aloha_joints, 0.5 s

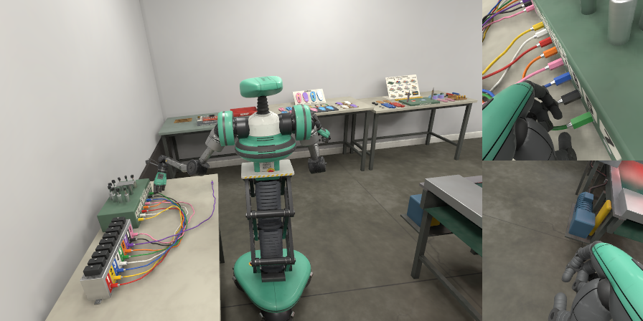R joints 3 15 15 131 -15 -114 79, 376 -406 1034, 32 9 -94, -6 -99 -12, 7, tips 18 31 106, 18 63 108, 6 43 74, -10 40 66, -22 39 60. L joints -1 35 44 68 -8 -103 140, 145 731 860, 7 34 -94, 99 9 10, 9, tips 18 -31 106, 17 -67 108, 6 -43 74, -10 -40 69, -22 -40 59. Torso joints 372. Base. Camera -1492 63 1766, 91 5 -40, 1 -100 -9
[-0.022, 0.610, 0.768, 1.179, -0.140, -1.789, 2.443, 0.10, 0.018, -0.031, 0.106, 0.017, -0.067, 0.108, 0.006, -0.043, 0.074, -0.010, -0.040, 0.069, -0.022, -0.040, 0.059, 0.049, 0.255, 0.258, 2.281, -0.262, -1.993, 1.378, 0.08, 0.018, 0.031, 0.106, 0.018, 0.063, 0.108, 0.006, 0.043, 0.074, -0.010, 0.040, 0.066, -0.022, 0.039, 0.060, 0.372, 0.000, 0.000, 0.000]

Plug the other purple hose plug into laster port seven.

[-0.274, 0.482, 0.661, 1.750, -0.098, -1.874, 2.257, 0.08, 0.018, -0.031, 0.106, 0.017, -0.063, 0.107, 0.007, -0.043, 0.074, -0.010, -0.040, 0.066, -0.021, -0.039, 0.060, 0.049, 0.255, 0.258, 2.282, -0.262, -1.993, 1.378, 0.08, 0.018, 0.031, 0.107, 0.018, 0.063, 0.108, 0.006, 0.043, 0.074, -0.010, 0.040, 0.065, -0.021, 0.039, 0.060, 0.372, 0.000, 0.000, 0.000]
